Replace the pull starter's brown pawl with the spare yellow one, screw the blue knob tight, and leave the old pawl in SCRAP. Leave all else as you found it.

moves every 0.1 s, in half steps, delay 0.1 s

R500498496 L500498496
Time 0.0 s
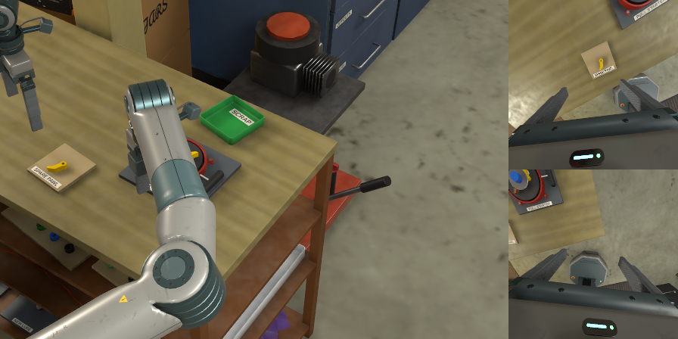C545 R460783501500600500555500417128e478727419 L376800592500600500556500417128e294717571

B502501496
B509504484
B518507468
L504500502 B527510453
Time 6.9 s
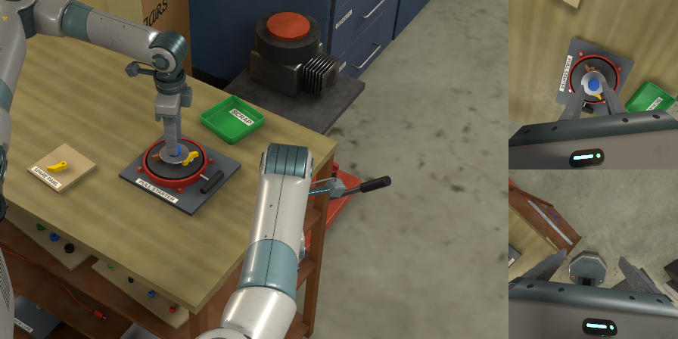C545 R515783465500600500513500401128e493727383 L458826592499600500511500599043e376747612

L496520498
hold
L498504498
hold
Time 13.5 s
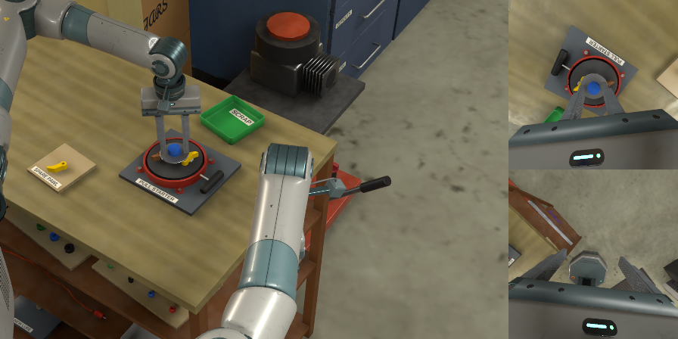C545 R515783465500600500513500401128e493727383 L458829592500600500400500502040e375748612

L498496496500642500500
L498496496500642500500e506496499
L498496498500642498500
L498498498500642500500
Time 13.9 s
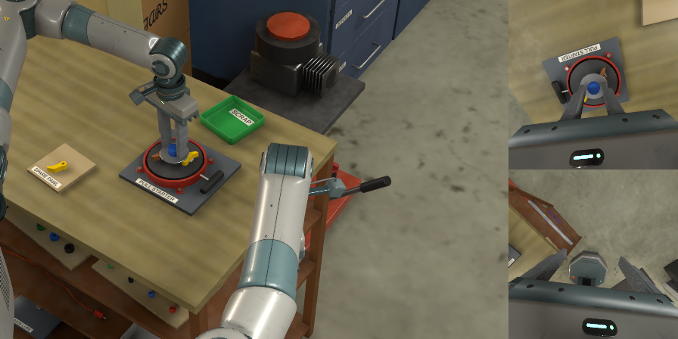C545 R515783465500600500513500401128e493727383 L457829591500600500435500576040e376747612

L498498498500634498500
L498496498500596500500
L498498498500544500479
L498498498500470500500
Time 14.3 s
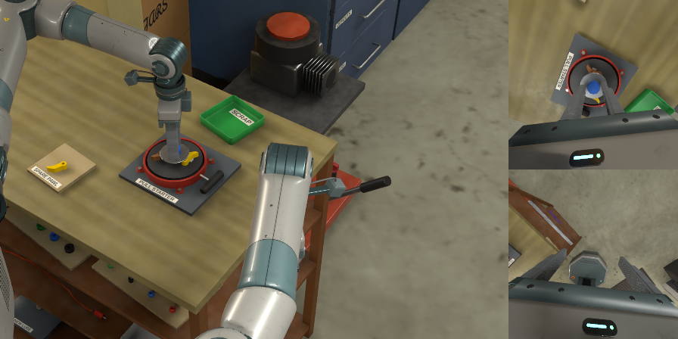C545 R515783465500600500513500401128e493727383 L457829592500600500506500600040e376748612

L498498498500412500500
L498498496500374500500e500500502
L498498496500360500500
L498498496500356500500
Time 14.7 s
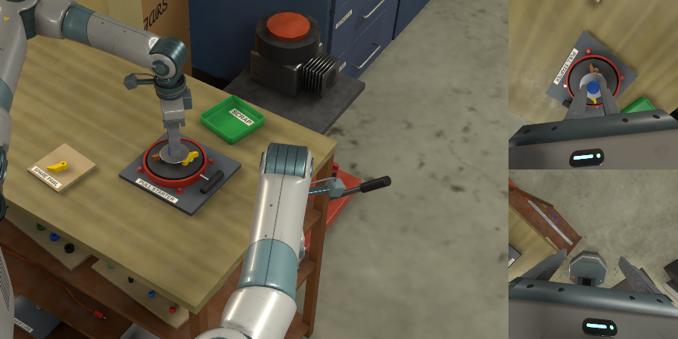C545 R515783465500600500513500401128e493727383 L458829592500600500482500598031e376748612

L498498496500356500500
L498498496500356500500
L497498494500356500500
L497498494500356500500
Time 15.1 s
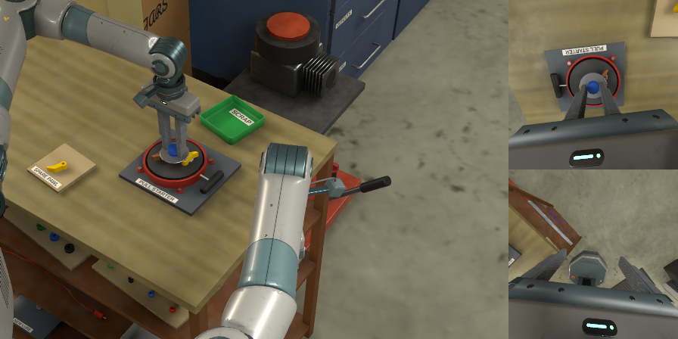C545 R514783465500600500513500401128e493727383 L457829592500600500410500544031e376748612

L497498494500356500500e502500500
L497498494500356500500
L499498494500356500500
L499498494500356500500
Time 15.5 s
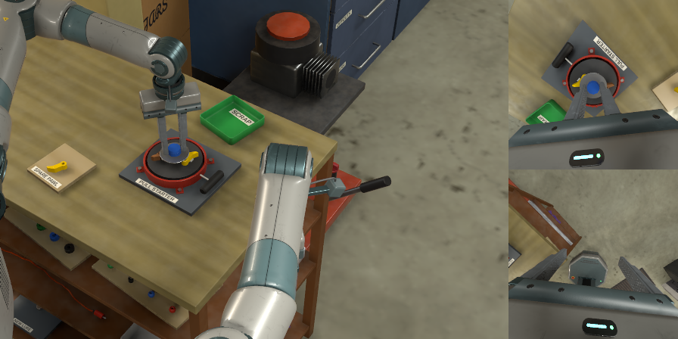C545 R515783465500600500513500401128e493727383 L457829592500600500407500463031e375748612

L500498496500356498500
L500498496500356498500
L500498496500356498500
L500498496500356498500e504500500
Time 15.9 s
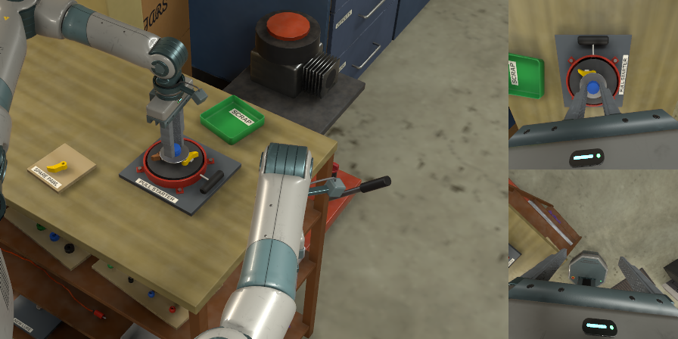C545 R514783465500600500513500401128e493727383 L457829592499600501465500406031e376747612

L500498496500356498500
L500498496500356498500
L500498496500356498500
L500498496500356500500
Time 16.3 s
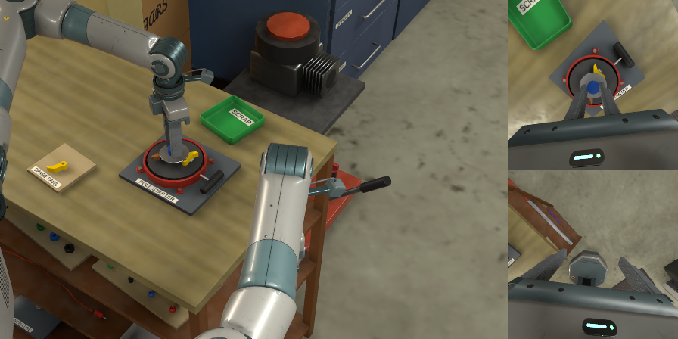C545 R515783465500600500513500401128e493727383 L457829592499600500547500411031e376748612

L500498498500356500500e506492499
L500498498500356500500
L500498498502356500500
L500498498502356500500
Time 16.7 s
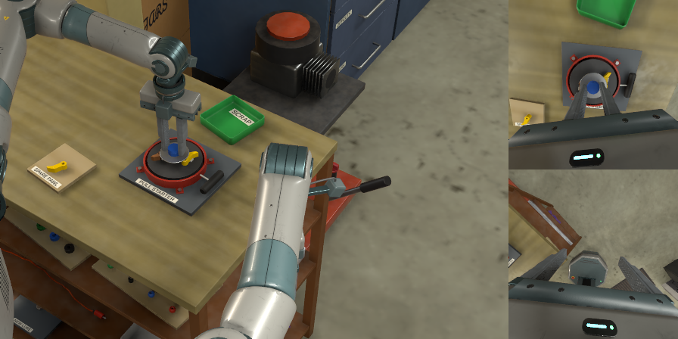C545 R515783465500600500513500401128e493727383 L457829592500600500597500475031e376747612

L498498498500356500500e504496500
L498498498500356500500
L498498498500364500500
L498498498500404500500
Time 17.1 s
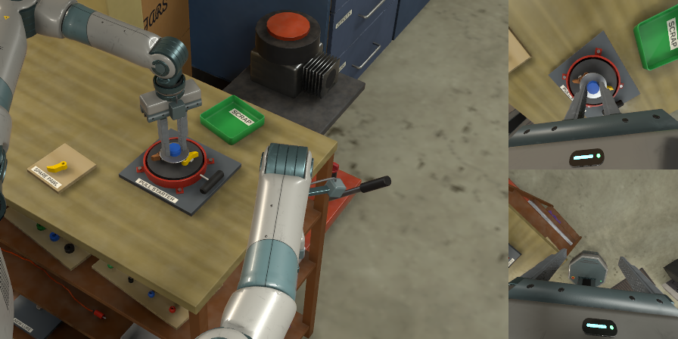C545 R515783465500600500513500401128e493727383 L457829592500600500583500556031e376747612

hold
L498498496500484500500
hold
hold
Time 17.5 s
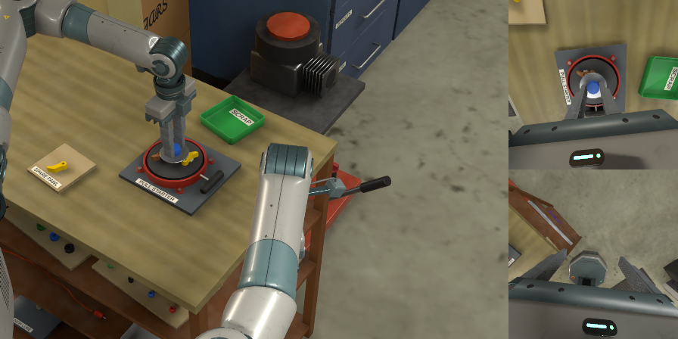C545 R515783465500600500513500401128e493727383 L457829592500600500553500585031e376746612

L498498496500546500510
L498498498500592500509e506498499
L498496498500630500500
L498496498500640500500
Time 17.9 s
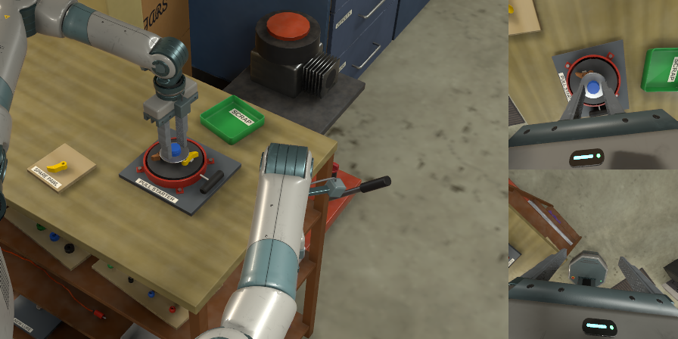C545 R515783465500600500513500401128e493727383 L458829591500600500569500572040e376746612

L496496498500642500500
L496498498500642500500
L498498498500642500500e506500499
L498498498500642500500
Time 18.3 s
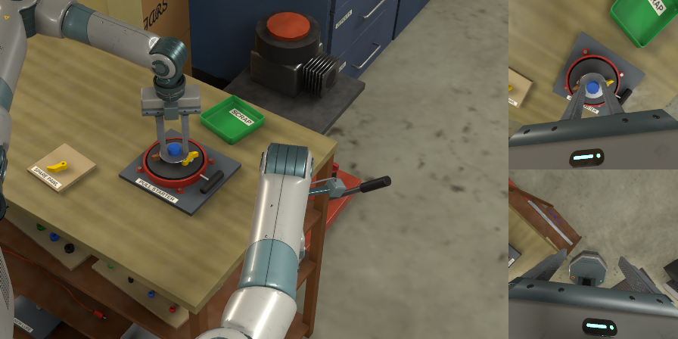C545 R515783465500600500513500401128e493727383 L457829592500600500600500498040e376747612

L498496498500642500500
L498496498500642500500
L498496498500642500500
L498498498500642500500
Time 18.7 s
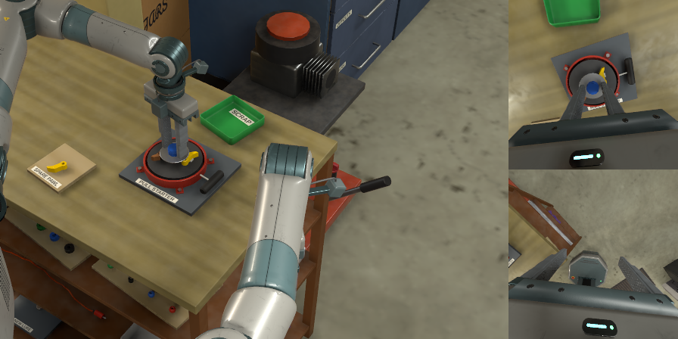C545 R515783465500600500513500401128e493727383 L457829592500600500566500424040e376748612

L498498498500642500500
L498498498500642500500
L498496498500642500500e500504502
L496496498500642498500
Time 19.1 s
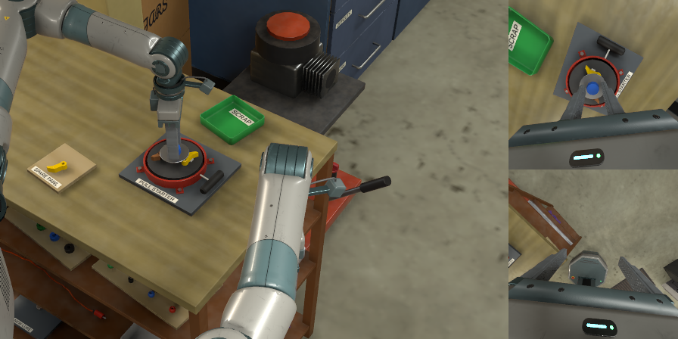C545 R515783465500600500513500401128e493727383 L458829592500600500488500401040e376747612

L496498498500642498500
L498498498500644500500
L498496498502644500500
L498496498502642500500
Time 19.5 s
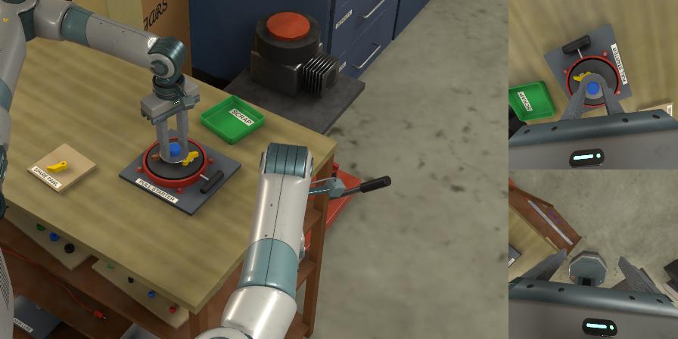C545 R514783465500600500513500401128e493727383 L457829592500600499418500443040e375749612

L498498496500642498500
L498498498500642500500
L498498498500642500500
L498496498500642500500e506498499
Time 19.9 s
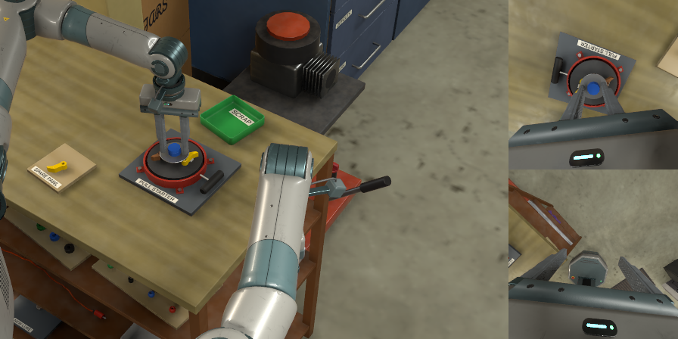C545 R515783465500600500513500401128e493727383 L457829591500600500403500523040e375748612

L498496498500642500500
L498496498500642500500
L498496498500642500500
L498498498500634500500
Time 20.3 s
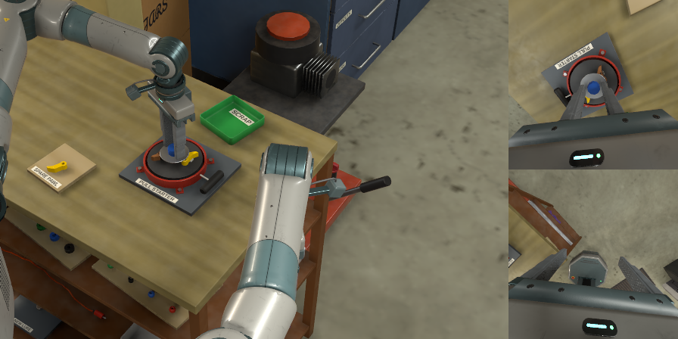C545 R515783465500600500513500401128e493727383 L458829592500600500452500588040e376748612

L498498498500596500500
L498498498500544500480
L498496498500470500500
L498496498500412498500
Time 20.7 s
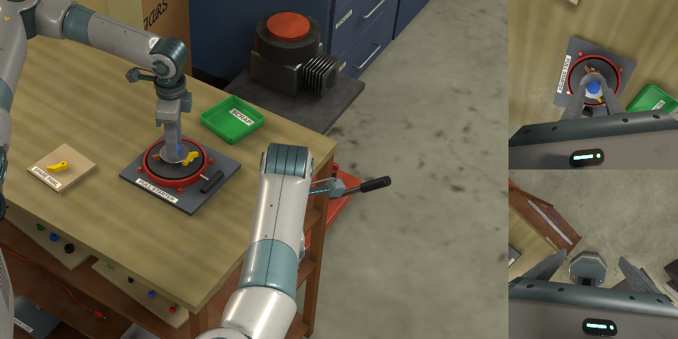C545 R515783465500600500513500401128e493727383 L458829592499600500511500599032e376747612

L498496496500374498500e502500500
L498496496500362498500
L498496496500358500500
L498496496498358500500
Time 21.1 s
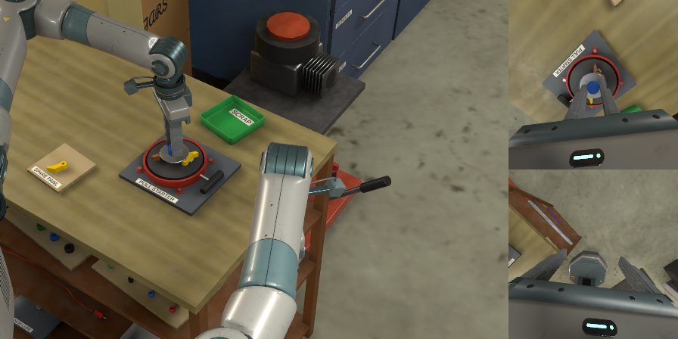C545 R515783465500600500513500401128e493727383 L458829592500600500453500588031e376748612

L497496494498358500500e506498499
L497496494500358500500
L497496494500358500500
L497496494500358500500
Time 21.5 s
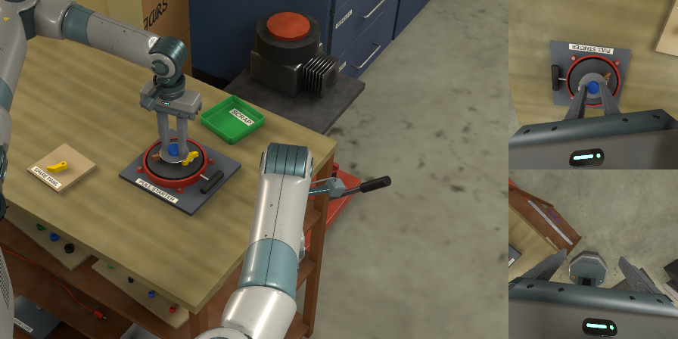C545 R515783465500600500513500401128e493727383 L457829592500600500403500524031e376748612

L499496494500358498500
L499496494500356498500
L499496494500356498500e504498500
L500496496500358498500
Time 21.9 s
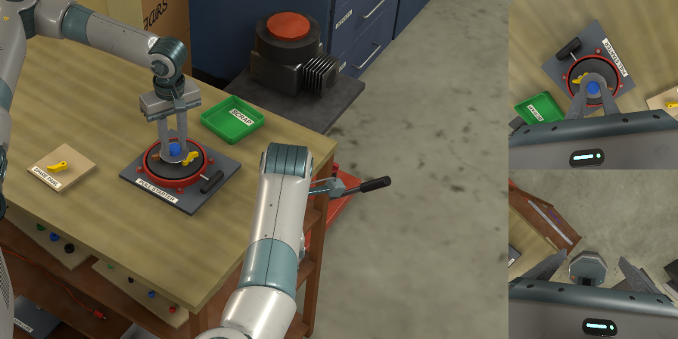C545 R514783465500600500513500401128e493727383 L457829592500600500417500444031e376747612

L500496496500358498500
L500496496500358498500
L500496496500358498500
L500496496500358498500e504496500
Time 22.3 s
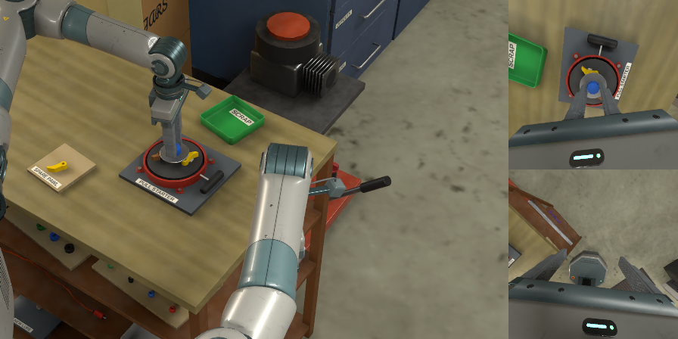C545 R515783465500600500513500401128e493727383 L457829592500600500486500401031e376748612

L500496496500358500500
L500496496500358500500e508494499
L500496498500358500500
L500496498502358500500
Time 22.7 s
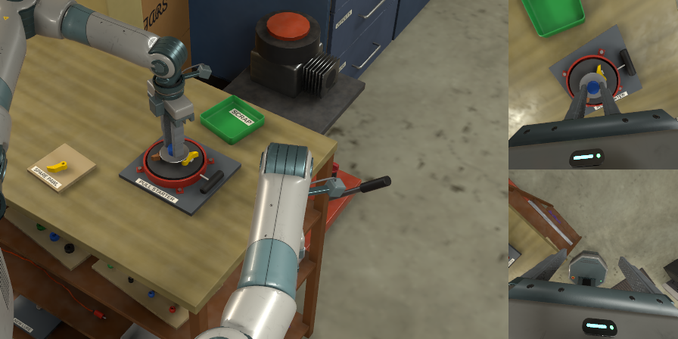C545 R514783465500600500513500401128e493727383 L457829592500600500564500423031e376747612

L500496498502358500500
L498496498500358500500
L498496498500356498500e502500500
L498496498500356498500
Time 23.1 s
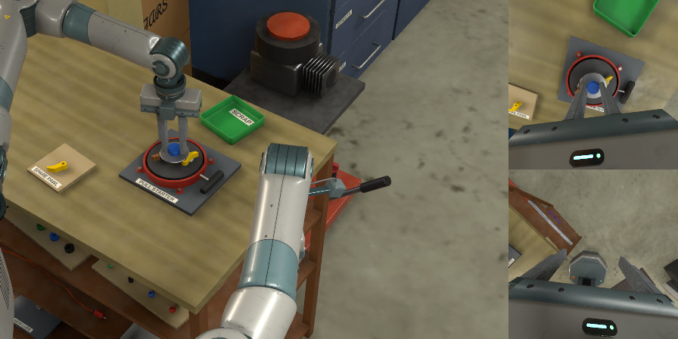C545 R515783465500600500513500401128e493727383 L457829592499600500600501496031e376746612

L498496498500358500500
L498496498500366500500
L498496498500404500500e504498500
hold
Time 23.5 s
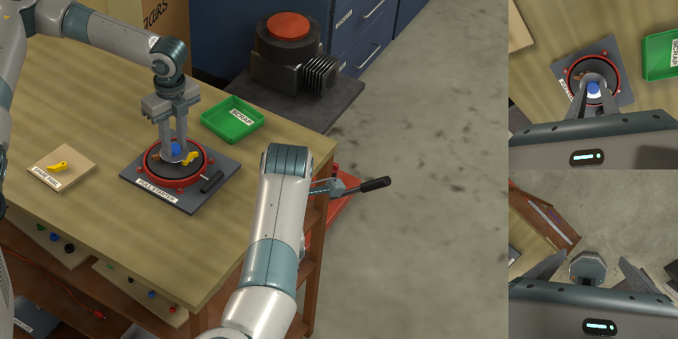C545 R515783465500600500513500401128e493727383 L458829592500600500570501571031e376746612

hold
hold
hold
L498496496500546500510
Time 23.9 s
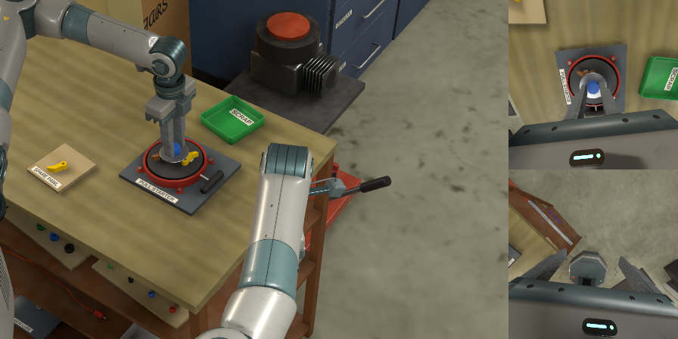C545 R515783465500600500513500401128e493727383 L457829592500600499552501585031e376747612

L498496496500592500509
L498496498500630500500
L498498498500640500500
L498498498500642500500
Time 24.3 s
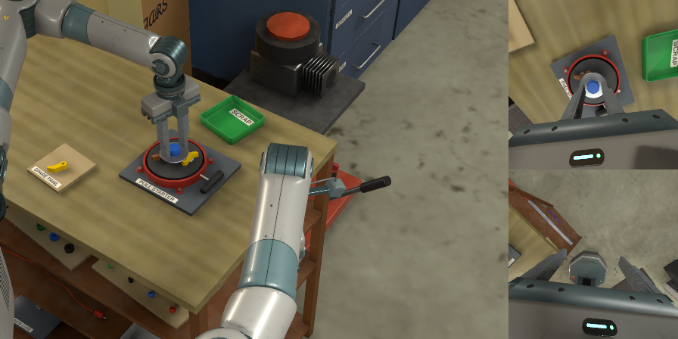C545 R515783465500600500513500401128e493727383 L457829591500600500582501557040e376747612

L496498498500642500500e506498499
L496496498500642500500
L496498498500642500500
L498496498500642498500
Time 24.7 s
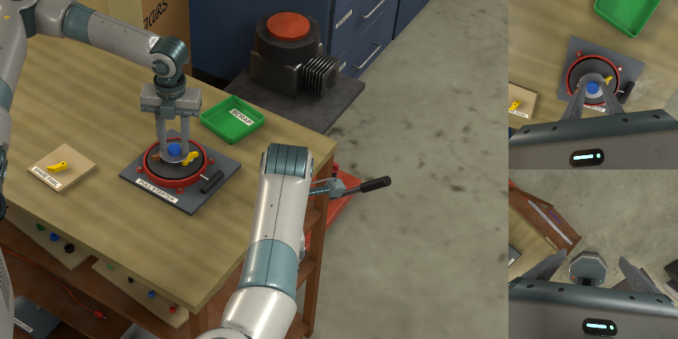C545 R515783465500600500513500401128e493727383 L457829592499600500597501477040e376747612

L498498498500642498500
L498496498500642500500e506498499
L498498498502642500500
L498496498502642500500
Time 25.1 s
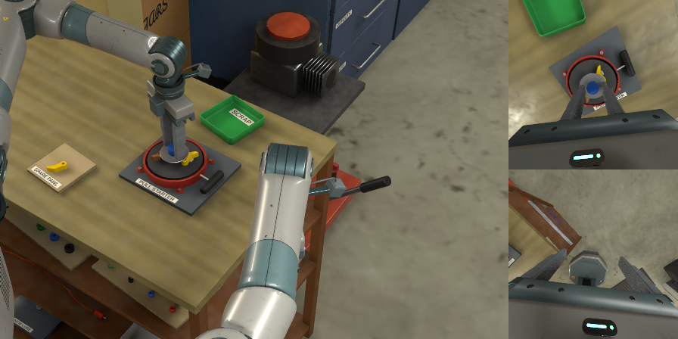C545 R515783465500600500513500401128e493727383 L457829592500600500548500412040e375748612

L498498498500642500500
L498498498500642500500
L498498498500642500500
L498496498500642500500
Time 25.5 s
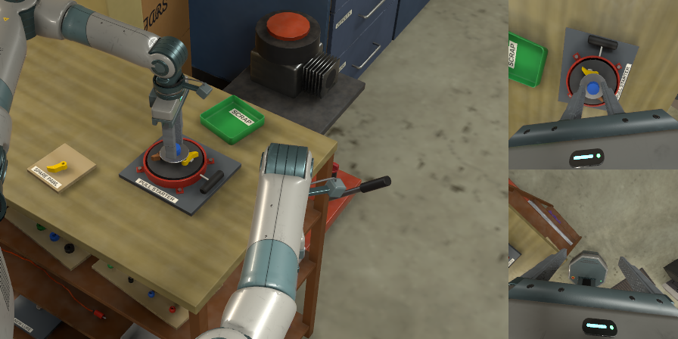C545 R515783465500600500513500401128e493727383 L457829592500600500467500405040e376748612

L498496498500642500500e506498499
L498496498500642500500
L498498498500642498500
L498498498500642498500
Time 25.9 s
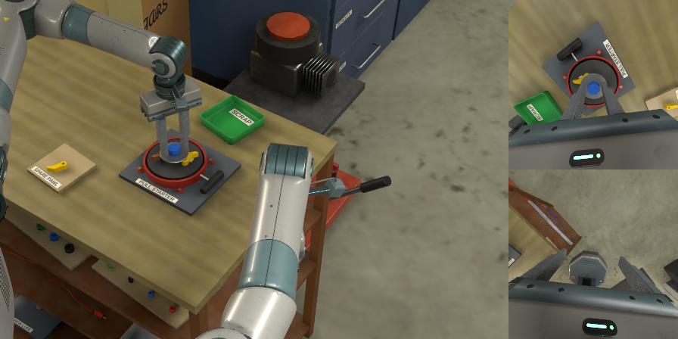C545 R515783465500600500513500401128e493727383 L458829592500600500408500461040e376748612

L496498498500642498500
L496496498500642500500
L498496496502644500500
L498496498502644500500
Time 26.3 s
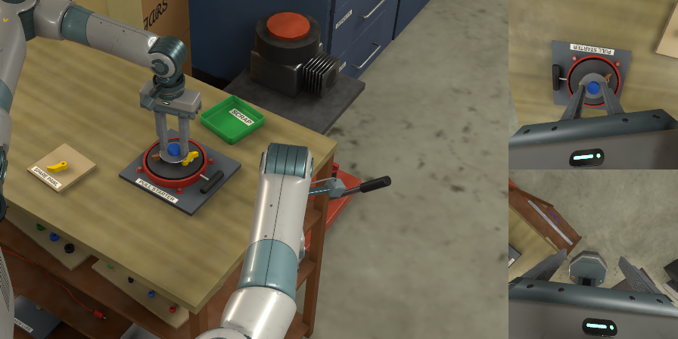C545 R515783465500600500513500401128e493727383 L457829592500600499409500542040e375749612

L498496498500642500500e508496499
L498498498500642500500
L498498498500634500500
L498498498500596500500
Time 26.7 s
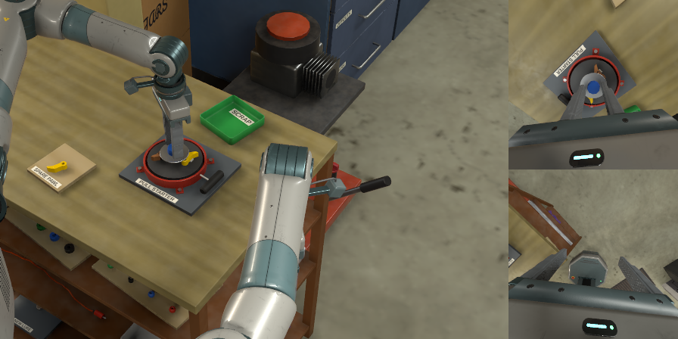C545 R515783465500600500513500401128e493727383 L458829592500600500471500596040e376748612

L498496498500544500460
L498496498500470500500
L496498496500412500500
L496498496500374500500
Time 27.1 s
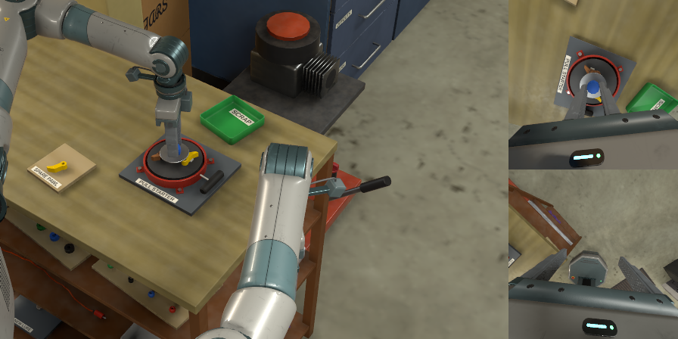C545 R515783465500600500513500401128e493727383 L458829592500600500507500600030e376748612

L496498496500360500500e500502502
L498498496500358500500
L498498496500358500500
L498498496500358500500
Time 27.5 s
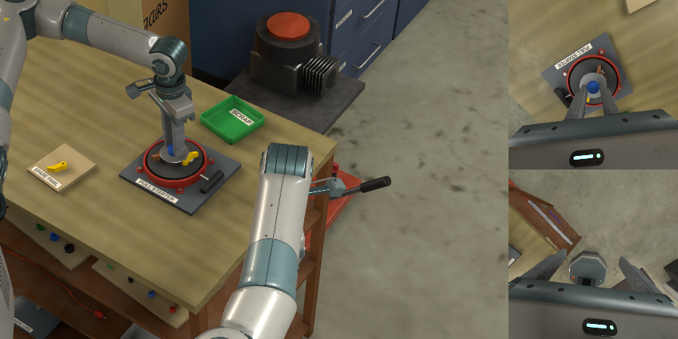C545 R515783465500600500513500401128e493727383 L458829592500600500436500577030e376748612

L498498496500356500500
L497496494500356500500
L497496494500356500500
L497496494500358500500e504498500
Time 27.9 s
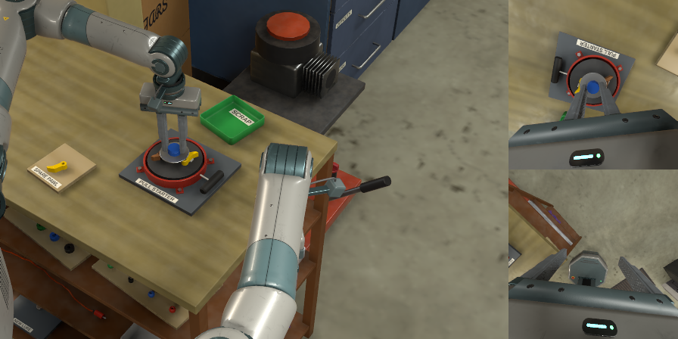C545 R515783465500600500513500401128e493727383 L457829592500600500400500503030e376748612

L499496494500358498500
L500496496500358498500
L500496496500358498500
L500496496500358498500
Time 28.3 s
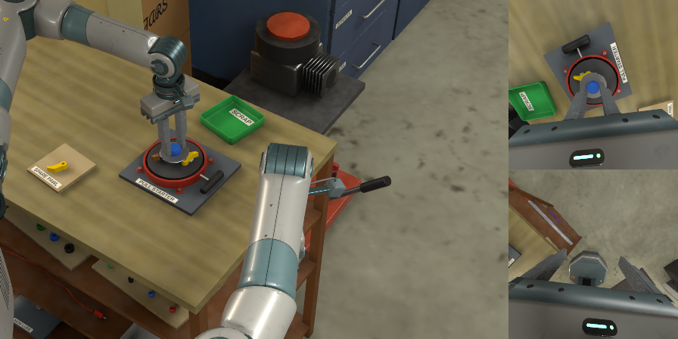C545 R514783465500600500513500401128e493727383 L457829592500600501431500428030e375748612

L500496496500356500500
L500496496500356500500
L500496496500356498500e504496500
L500496496500358498500
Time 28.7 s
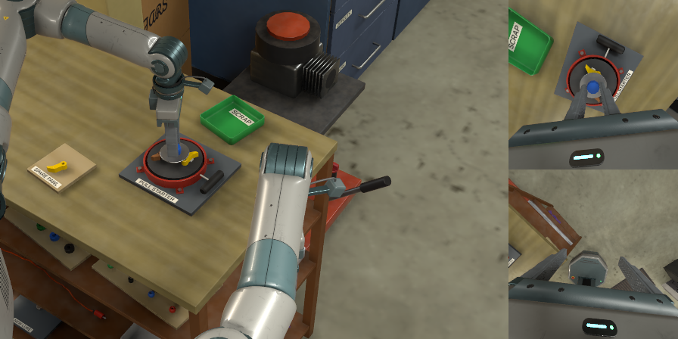C545 R514783465500600500513500401128e493727383 L457829592499600501507501400030e376747612

L500494498500358498500
L500494498500358498500
L500494498500358498500
L500494498500358500500e506494499
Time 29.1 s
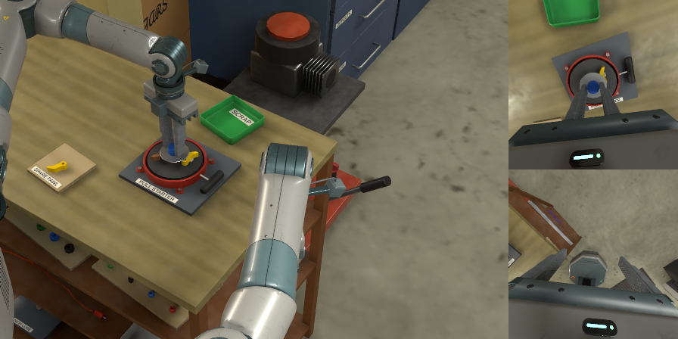C545 R515783465500600500513500401128e493727383 L457828592499600500579501439030e376747612

L500492498500358500500
L498494498500358500500
L498494498502358500500
L498494498502358498500
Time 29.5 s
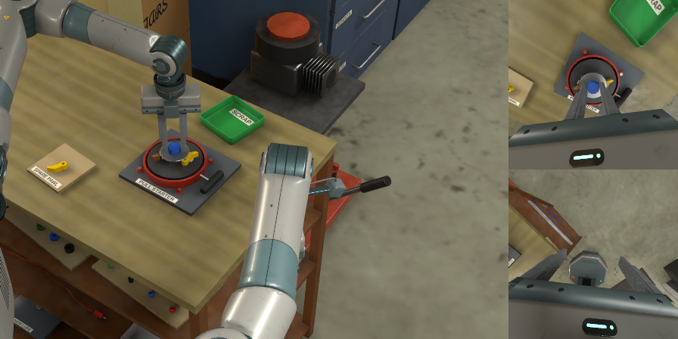C545 R515783465500600500513500401128e493727383 L458828592499600500598501517030e376746612

L498494498500364500500e504498500
L498494496500404500500
L496496498500448500500
L498496498
